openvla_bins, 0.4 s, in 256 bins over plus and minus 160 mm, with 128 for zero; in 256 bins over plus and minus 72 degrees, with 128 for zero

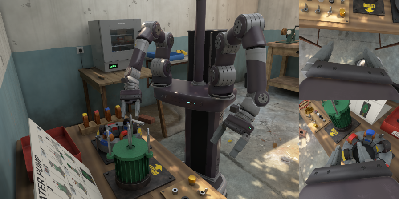R -86 71 939, 0 87 -50, -100 4 8, 49. L 276 178 801, -57 82 1, -39 -29 87, 94. Base. Camera 532, -5 -94 -35

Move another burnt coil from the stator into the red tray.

138 161 142 128 125 128 134 128 128 128 128 128 128 255 128 128 128
